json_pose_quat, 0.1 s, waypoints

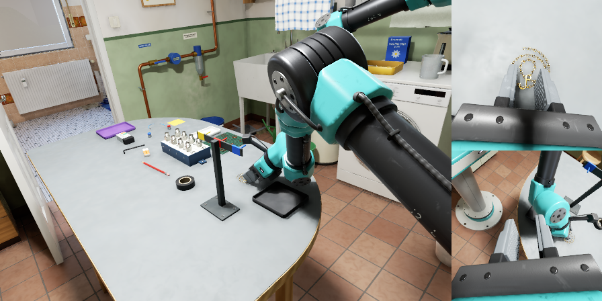R 601 -229 272, -37 77 -52, 73 59 35, 26. L 756 -48 24, 70 21 -68, 28 -96 0, 28. Camera 176 488 512, 71 -54 -45, -64 -77 -9
{"right": {"position": [0.601, -0.229, 0.272], "rotation": [0.352, -0.297, -0.820, -0.340], "gripper": 0.026}, "left": {"position": [0.756, -0.048, 0.024], "rotation": [0.058, -0.908, -0.131, -0.393], "gripper": 0.028}}

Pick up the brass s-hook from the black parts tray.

{"right": {"position": [0.601, -0.228, 0.271], "rotation": [0.352, -0.299, -0.819, -0.341]}, "left": {"position": [0.756, -0.047, 0.022], "rotation": [0.058, -0.909, -0.127, -0.392]}}
